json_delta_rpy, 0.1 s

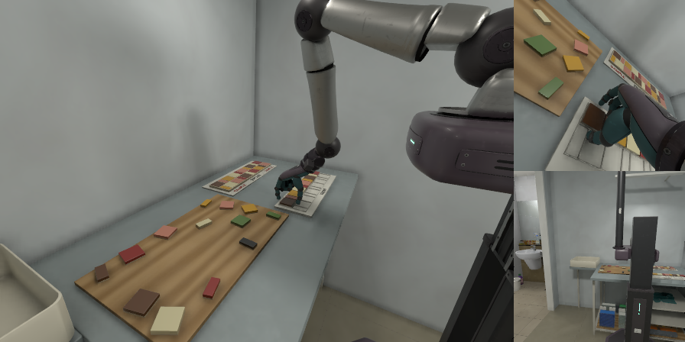R 458 -166 833, 0 0 -100, 100 0 0, 39, tips 14 9 124, 14 83 126, 7 44 67, -10 42 59, -22 40 53. Base. Camera 211 548 1212, 44 -83 -35, -88 -48 2

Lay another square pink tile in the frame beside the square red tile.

{"arm": {"position": {"x": 7.4, "y": 11.2, "z": 9.7}, "rotation": {"roll": 0.1, "pitch": -0.4, "yaw": 0.5}, "grip": 0.43, "thumb": {"thumb_x": 0.0, "thumb_y": 2.1, "thumb_z": 0.0}, "middle": {"middle_x": 0.0, "middle_y": -0.8, "middle_z": 3.9}, "little": {"little_x": -0.1, "little_y": 0.0, "little_z": -2.0}}}
